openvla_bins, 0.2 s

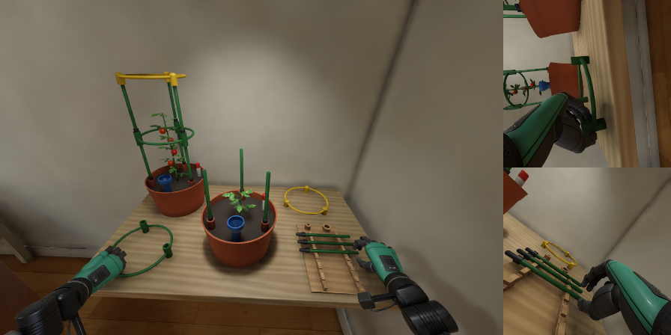R 341 276 574, 3 38 92, 5 -92 38, 20, tips 15 30 124, 23 65 125, 7 64 126, -10 40 66, -21 40 59. L -439 305 550, -62 25 75, -62 43 -66, 22, tips 15 -28 124, 21 -65 125, 4 -65 125, -12 -66 122, -27 -67 109. Base. Head -4 19. Camera 575, 1 -87 -49

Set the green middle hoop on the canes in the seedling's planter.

128 128 128 128 128 128 52 128 128 128 128 128 128 128 128 128 128 128 128 128 128 128 128 128 128 128 128 128 37 128 126 128 128 131 128 128 131 128 128 131 128 128 131 128 128 128 128 128 128
